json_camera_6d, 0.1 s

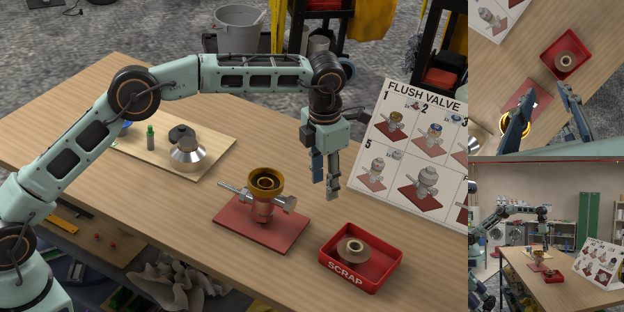R 196 57 1294, 9 75 65, 40 57 -72, 50. Base. Camera 1038, 5 -78 -62
{"arm": {"position": [0.196, 0.057, 1.294], "rotation": [0.912, -0.328, 0.246, 0.399, 0.570, -0.718], "gripper": 0.050}, "base": [0.000, 0.000, 0.000]}

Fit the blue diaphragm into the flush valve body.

{"arm": {"position": [0.154, 0.034, 1.319], "rotation": [0.882, -0.356, 0.308, 0.465, 0.553, -0.691], "gripper": 0.050}, "base": [0.000, 0.000, 0.000]}
